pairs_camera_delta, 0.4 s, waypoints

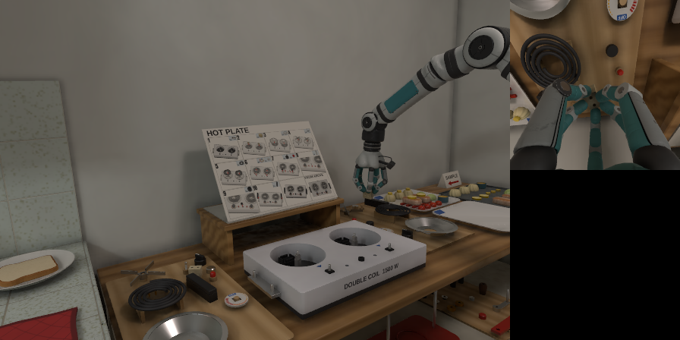R 420 72 1269, 0 96 27, -86 -14 49, 25, tips 0 -23 145, 14 -4 141, 10 12 142, -12 18 145, -19 -7 145. Base. Camera 446, -5 -98 -18

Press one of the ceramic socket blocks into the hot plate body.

position x=-50 y=+9 z=-90 rotation rx=+5.0 ry=-28.0 rz=-6.4 grip=-15 thumb thumb_x=+0 thumb_y=+6 thumb_z=-3 index index_x=-1 index_y=+0 index_z=+0 middle middle_x=-1 middle_y=-1 middle_z=+0 ring ring_x=+2 ring_y=-9 ring_z=-4 little little_x=+7 little_y=+2 little_z=-3 | base forward=+0 left=+0 turn_left=+0.0
